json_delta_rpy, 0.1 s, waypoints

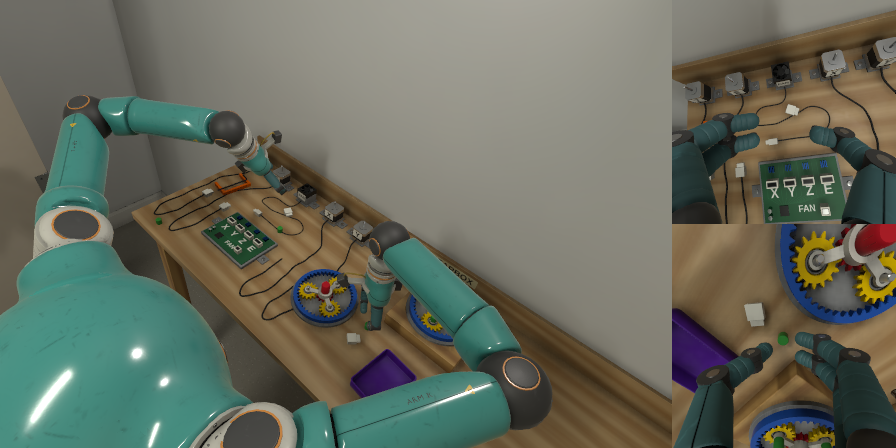R 478 -127 44, 0 0 -100, 72 70 1, 24, tips 0 -21 146, 12 20 147, -12 20 147. L 557 275 145, 55 4 -83, -19 -97 -17, 49, tips 0 34 130, 12 -32 131, -12 -32 131. Base. Camera 11 -365 782, 58 45 -68, 67 -73 9

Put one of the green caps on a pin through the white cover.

{"right": {"position": {"x": -1.5, "y": -1.4, "z": -10.0}, "rotation": {"roll": 0.0, "pitch": -0.1, "yaw": -0.1}, "grip": 0.20, "thumb": {"thumb_x": 0.0, "thumb_y": -0.3, "thumb_z": 0.1}, "index": {"index_x": 0.0, "index_y": 0.4, "index_z": 0.1}, "middle": {"middle_x": 0.0, "middle_y": 0.4, "middle_z": 0.1}}, "left": {"position": {"x": -0.1, "y": -0.4, "z": 0.1}, "rotation": {"roll": 0.2, "pitch": 0.0, "yaw": -0.6}, "thumb": {"thumb_x": 0.0, "thumb_y": 0.0, "thumb_z": 0.3}, "index": {"index_x": 0.0, "index_y": 0.4, "index_z": -0.1}, "middle": {"middle_x": 0.0, "middle_y": 0.1, "middle_z": 0.1}}, "base": {"forward": 0.1, "left": -0.8, "turn_left": 0.0}}
